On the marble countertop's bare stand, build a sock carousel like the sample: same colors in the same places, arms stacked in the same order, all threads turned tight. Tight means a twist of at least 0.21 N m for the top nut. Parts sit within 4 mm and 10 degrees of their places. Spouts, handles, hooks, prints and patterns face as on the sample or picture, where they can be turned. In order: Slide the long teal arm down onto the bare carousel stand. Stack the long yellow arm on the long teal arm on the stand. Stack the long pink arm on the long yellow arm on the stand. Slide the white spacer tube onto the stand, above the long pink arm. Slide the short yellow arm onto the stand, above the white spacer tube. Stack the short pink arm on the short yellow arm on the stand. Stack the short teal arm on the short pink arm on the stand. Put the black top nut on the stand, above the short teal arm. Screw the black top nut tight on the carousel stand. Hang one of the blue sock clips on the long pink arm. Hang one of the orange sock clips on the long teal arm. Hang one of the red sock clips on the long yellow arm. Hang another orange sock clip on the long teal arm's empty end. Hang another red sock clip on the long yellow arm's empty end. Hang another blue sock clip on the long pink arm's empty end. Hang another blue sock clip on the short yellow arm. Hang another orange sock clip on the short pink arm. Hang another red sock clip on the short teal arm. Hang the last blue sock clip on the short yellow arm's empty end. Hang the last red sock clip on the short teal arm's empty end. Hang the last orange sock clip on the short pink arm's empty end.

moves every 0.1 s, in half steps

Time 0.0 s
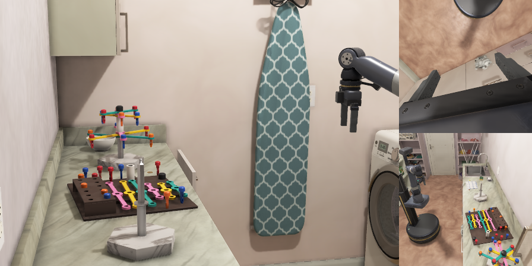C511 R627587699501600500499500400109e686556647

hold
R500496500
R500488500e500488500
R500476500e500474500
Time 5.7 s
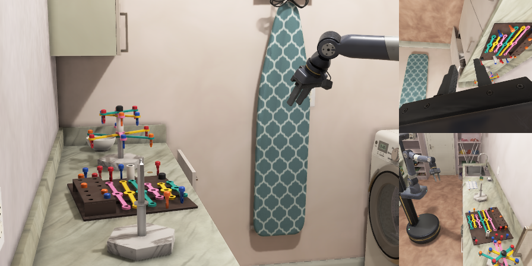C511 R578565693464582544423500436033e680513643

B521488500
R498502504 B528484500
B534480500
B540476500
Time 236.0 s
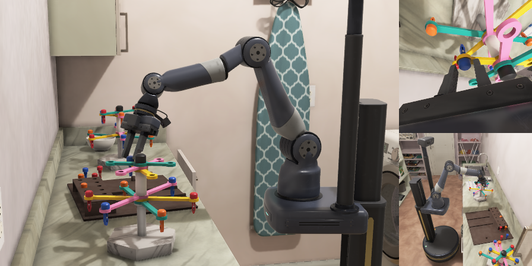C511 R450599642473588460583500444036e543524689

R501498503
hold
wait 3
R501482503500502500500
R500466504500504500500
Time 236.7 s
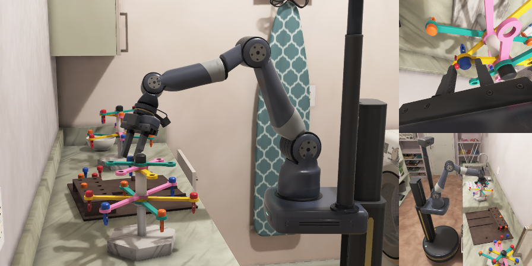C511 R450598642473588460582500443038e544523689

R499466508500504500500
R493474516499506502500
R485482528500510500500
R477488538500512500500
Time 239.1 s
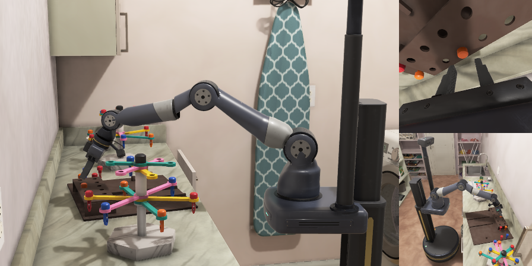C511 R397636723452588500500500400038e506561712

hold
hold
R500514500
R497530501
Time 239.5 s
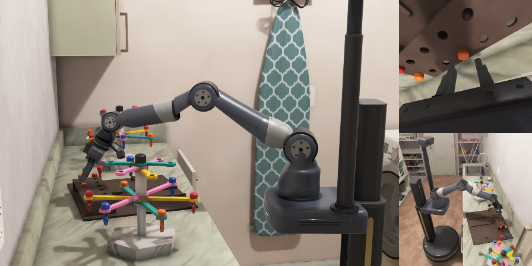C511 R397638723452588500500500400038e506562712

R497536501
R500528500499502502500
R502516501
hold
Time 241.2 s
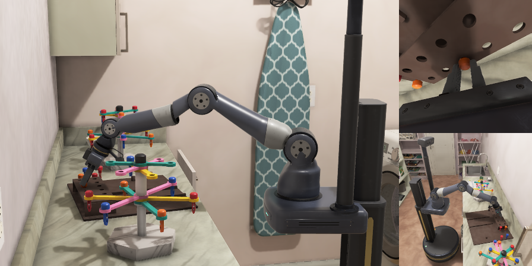C511 R396641723452588501499500400020e505565712

R502456501
R504450502
R502450501
R502458501
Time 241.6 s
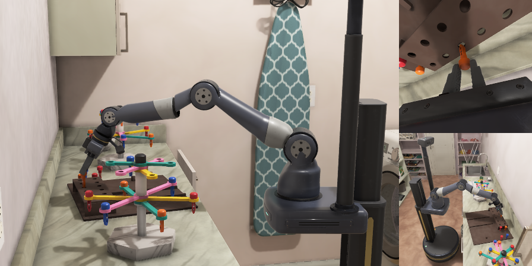C511 R397631723452588501499500400020e506561712

R503476499
hold
hold
hold
R513490490500504500500
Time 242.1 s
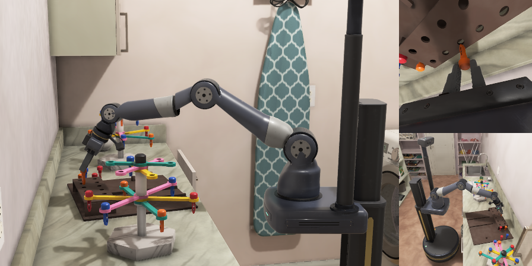C511 R397629723452588501499500400020e507560712

R524480476500510500500
R537468460500518500500
R549462449500522500500
R557456440500526500500
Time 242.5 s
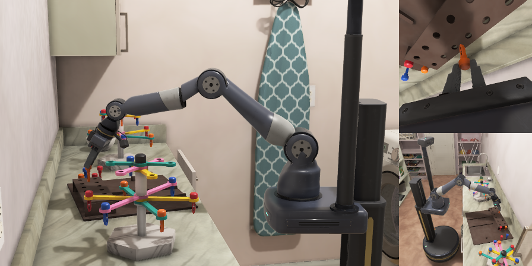C511 R404623715452587506487500401020e513549706

R561454435498530499500
R562452433498530499500
R564452434501530498500
R565452432501530498500
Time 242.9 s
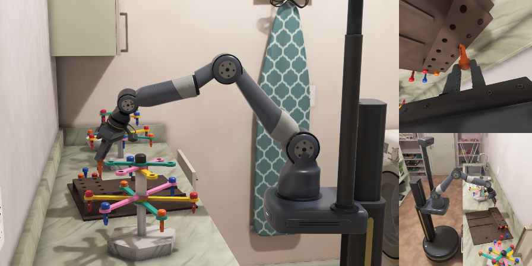C511 R418613700454587517465500406020e524536697

R565452432498530499500
R564454434498530499500
R565452432500532500500
R565454432500532500500
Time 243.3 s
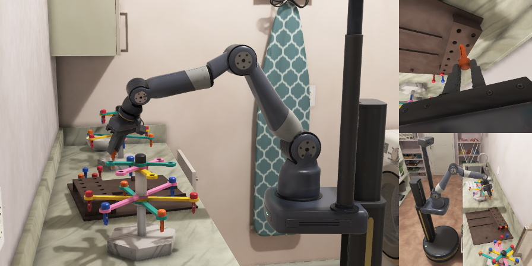C511 R431603685459587527444500417020e534529689

R566454431500530500500
R565456432498530499500
R566456431498530499500
R567458431501530498500
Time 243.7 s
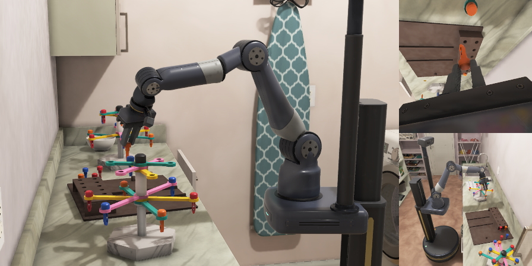C511 R446593670466587535427499432020e542526682

R567458431501532498500
R566462431500530500500
R568464430500530500500
R567470433498530499500
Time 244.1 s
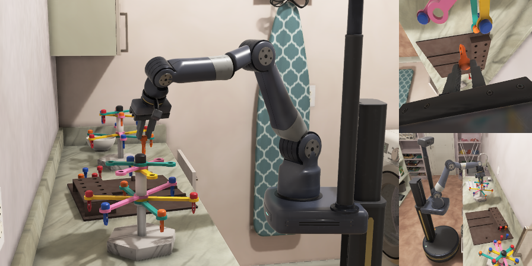C511 R461585654475587543413499451020e546526675

R560478439498526499500
R544494454501520498500
R531506470501514498500
R516508488500508500500
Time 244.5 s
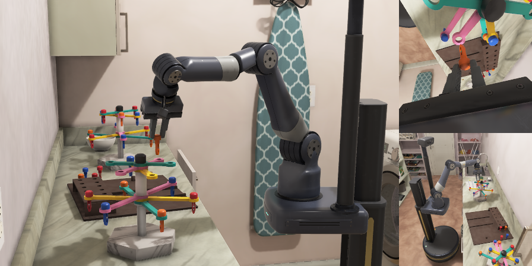C511 R471583643483587546406500466020e546528669

hold
hold
hold
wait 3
R500500504
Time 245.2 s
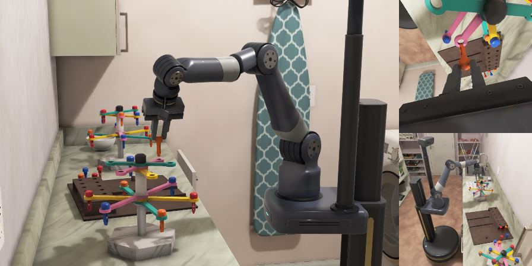C511 R471583643483587546406499467020e547528669

hold
hold
hold
R502506501498498499500
R502514501498494499500
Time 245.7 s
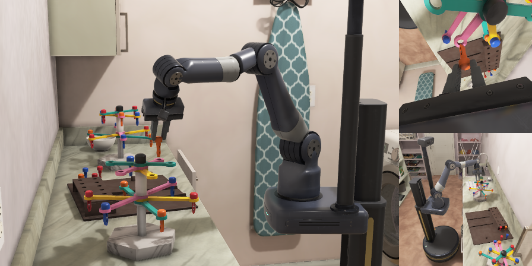C511 R471584643483587546406499466020e546528669

R501524503
R503530503
R502534501
R502532501
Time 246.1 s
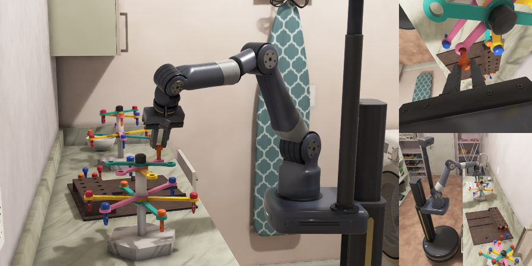C511 R471591643482587545407500464020e546528669

R501520503
hold
hold
hold
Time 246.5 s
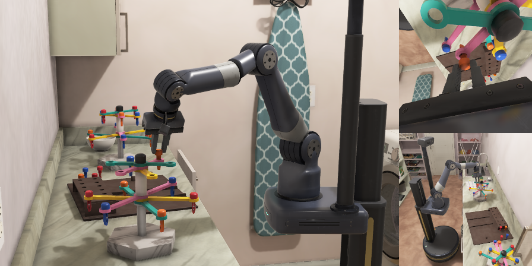C511 R471593643482587545407499464020e546528669

R504504502
R504512500
R504516502
R501514503
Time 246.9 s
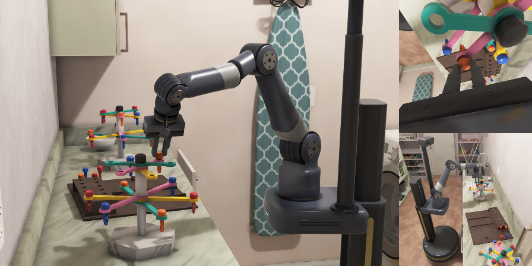C511 R471596642482587545407500464020e546528668

R501506503
hold
hold
R501498503500500500517
hold
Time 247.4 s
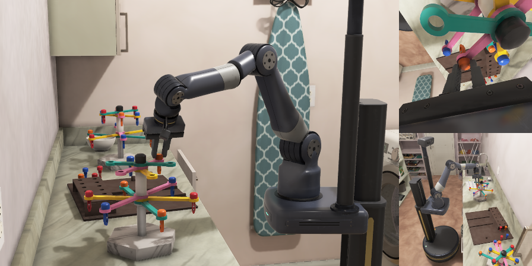C511 R471597642482587545407500464022e546528668

hold
hold
hold
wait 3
R503486503
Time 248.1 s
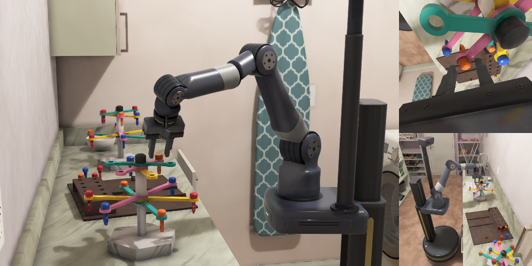C511 R471597642482587545407500464037e546528668

R500474504
R497478512500498500500
R492490523500496500500
R486496537502494501500
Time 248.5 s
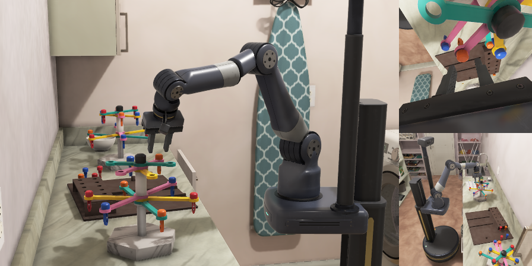C511 R470593645482587545407500463037e546527670

R480500550502492501500
R468506567501488503500
R461510583501484503500
R457514597504482502500
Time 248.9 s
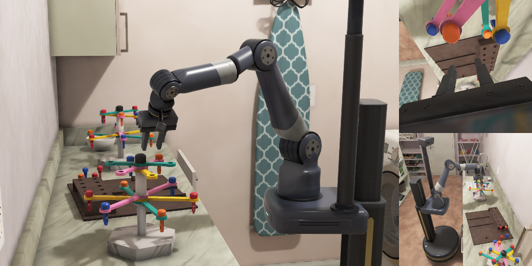C511 R463595659477587544411499455037e546525676

R455516598504482502500
R454518600503482503500
R454518600503482503500
R454520600503482503500
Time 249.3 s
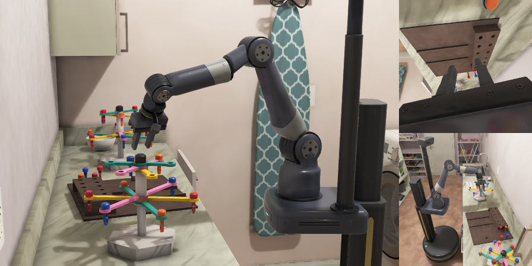C511 R453599680470585543418499443037e545523685

R454520600503482503500
R455520598503482503500
R455522598503482503500
R455524598503482503500
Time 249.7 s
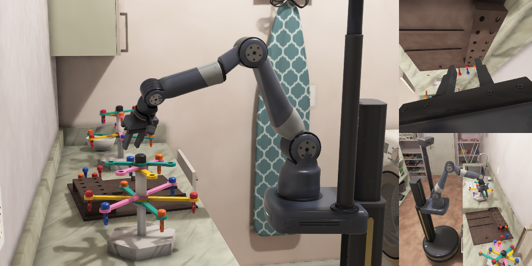C511 R442604702462584540427499432037e541524693

R455524596503482503500
R455524596503482503500
R455524598503482503500
R455524596503482503500
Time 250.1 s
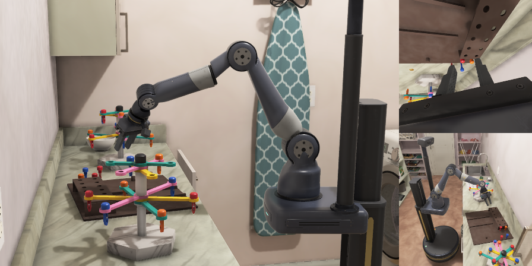C511 R431610723456582536437500422037e535528702

R455526596503482503500
R456528594502482505500
R456526594502484505500
R456526594503482503500
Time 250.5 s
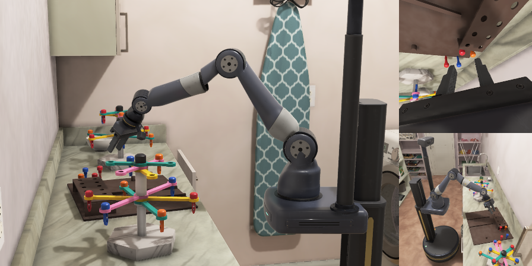C511 R421616744449581530448499415037e527535712

R455530596503482503500
R456530594502482505500
R456532594502482505500
R458532591503482503500
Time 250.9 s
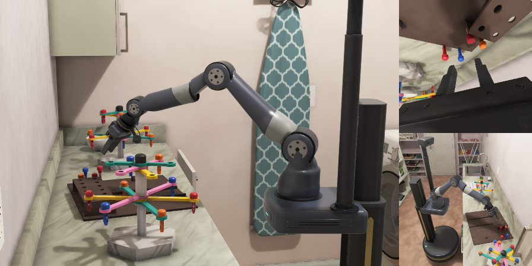C511 R410623765443579524460499408037e518547725

R458536591503482503500
R459538587502482505500
R464538576502484505500
R476536555502488505500
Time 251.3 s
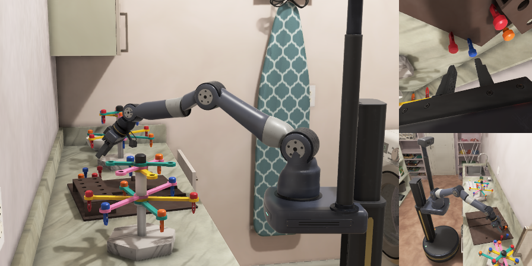C511 R401632784439577517473500404037e511567738

R485532535501490503500
R494516515
R499504502
hold
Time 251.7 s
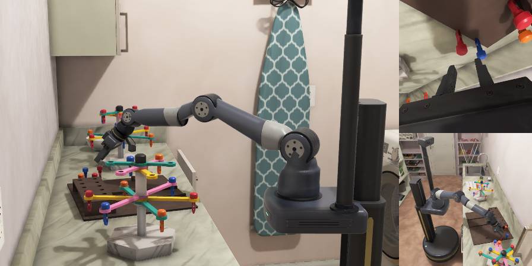C511 R398636788437577514477500403037e509576742

hold
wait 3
R502496496
hold
hold
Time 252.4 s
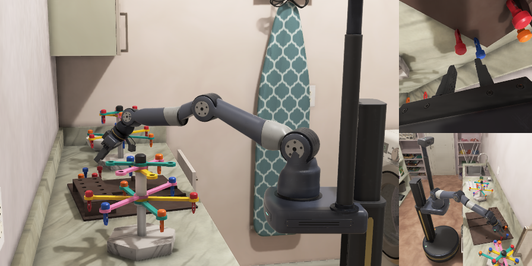C511 R398636788437577515477500403037e509576741

hold
R504516500
R506532501
R504536500
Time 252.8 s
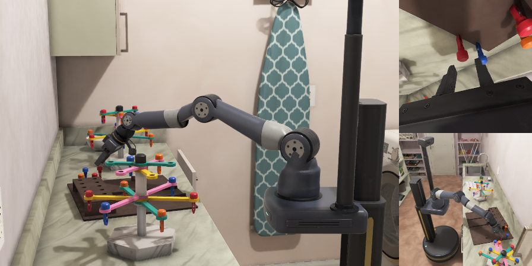C511 R399641788437577515477500403037e509577742

R503528499
R503518499
hold
hold
hold
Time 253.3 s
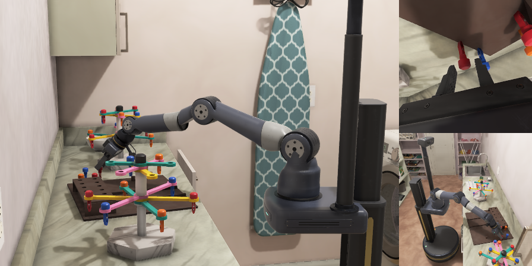C511 R399644788437577515477500403037e509579742

R503498499500500500462
hold
hold
hold
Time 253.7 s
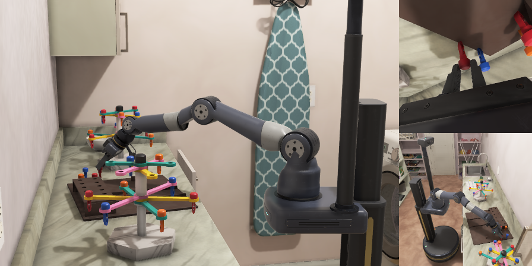C511 R399644788437577515477500403021e509579742

hold
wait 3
R502480496
R505460489
R510444467500502500500
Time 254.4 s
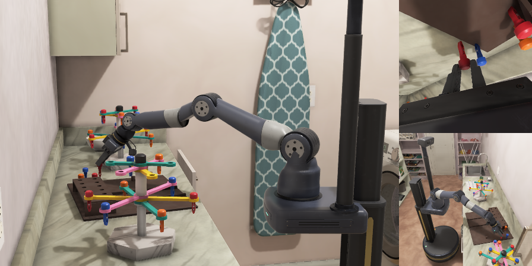C511 R399639786437577515477500403021e509576741

R514438443500504500500
R518438425500506500500
R523442414
R523446409500504500500
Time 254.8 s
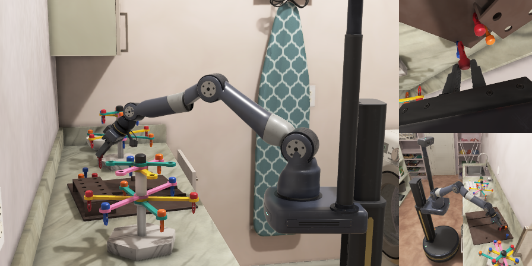C511 R403626769438576517474500404021e514557732

R524448406500504500500
R525452404498504499500
R525454404498504499500
R522456405500504500500
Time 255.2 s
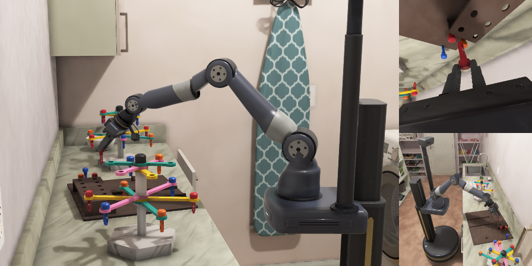C511 R408616748438576519470499405021e520543720

R522456405500504500500
R525458404498506499500
R525460404
R524460401500504500500
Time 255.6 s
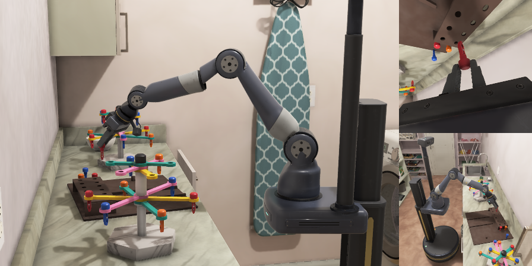C511 R413607727439576521467499406021e527534708

R526462402500504500500
R526462402500504500500
R525464404498504499500
R523464403498504499500
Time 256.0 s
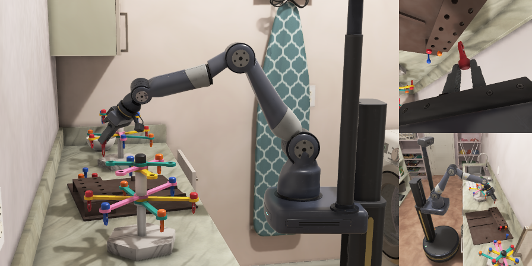C511 R419599705440576523463499407021e534529699

R524464401500504500500
R526466402500504500500
R526468402500504500500
R524468401500504500500
